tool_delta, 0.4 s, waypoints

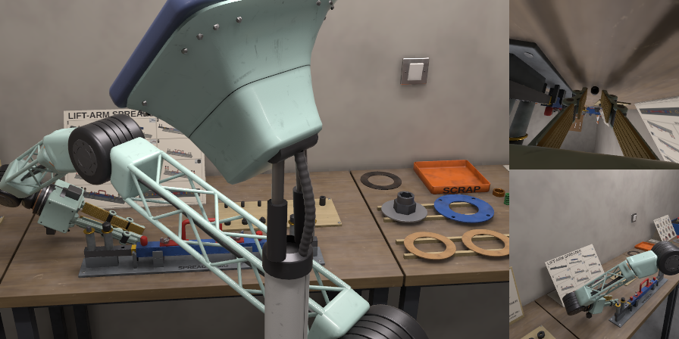R -331 847 1402, 88 47 7, -8 0 100, 37. Base. Camera 869, 0 42 91, 100 0 0

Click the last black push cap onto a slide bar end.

R463499488501533500500 B500500500
